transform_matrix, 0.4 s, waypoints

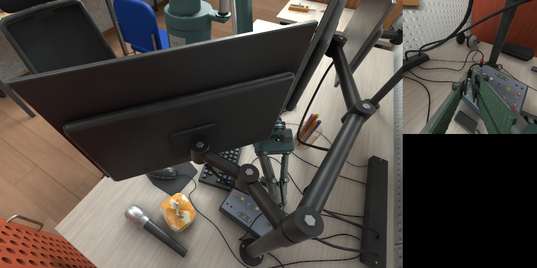R 771 837 828, 74 50 -45, 57 -82 2, 10. Camera 1072 735 1424, -52 -31 -80, -51 86 0
matrix: 0.363 0.569 0.738 0.771 0.273 -0.822 0.500 0.837 0.891 0.020 -0.454 0.828; gripper: 0.010

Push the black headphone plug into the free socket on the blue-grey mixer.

matrix: 0.371 0.567 0.736 0.771 0.275 -0.824 0.496 0.837 0.887 0.018 -0.461 0.827; gripper: 0.025
